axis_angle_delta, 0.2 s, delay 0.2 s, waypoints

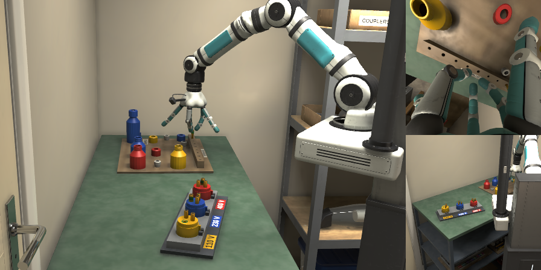R 683 -26 125, 0 0 -100, 26 -97 0, 21, tips 0 -18 146, 109 -35 133, 11 15 147, -11 15 146, -111 -36 131. Base. Camera -265 1391 581, 51 -81 -27, -84 -55 4

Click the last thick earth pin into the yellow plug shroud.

position: 6.2 -9.3 -1.1; rotation: 0.04 0.02 1.00 2.2; gripper: 2.0; thumb: 0.0 0.1 0.0; index: 0.4 -0.1 -0.4; middle: 0.0 0.0 0.0; ring: 0.0 0.0 0.1; little: -0.2 0.0 -0.2
base: 0.0 0.0 0.0
